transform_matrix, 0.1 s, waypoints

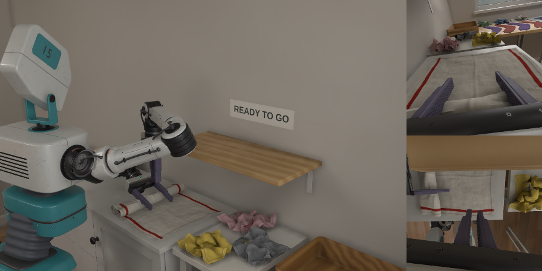R 320 -280 239, 0 -1 -100, -39 -92 0, 13. L 443 -197 69, -22 -91 -34, -97 23 1, 100. Base. Camera -827 -1206 839, 81 51 -29, 53 -85 -1
right matrix: 0.921 -0.390 0.002 0.320 -0.390 -0.921 -0.006 -0.280 0.004 0.005 -1.000 0.239; gripper: 0.013
left matrix: -0.069 -0.973 -0.222 0.443 -0.331 0.232 -0.915 -0.197 0.941 0.011 -0.338 0.069; gripper: 0.100
base: 0.000 0.000 0.000

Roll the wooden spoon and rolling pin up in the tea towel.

right matrix: 0.923 -0.386 0.006 0.320 -0.386 -0.923 -0.004 -0.280 0.007 0.001 -1.000 0.239
left matrix: -0.075 -0.975 -0.211 0.439 -0.329 0.224 -0.917 -0.210 0.941 0.001 -0.338 0.061
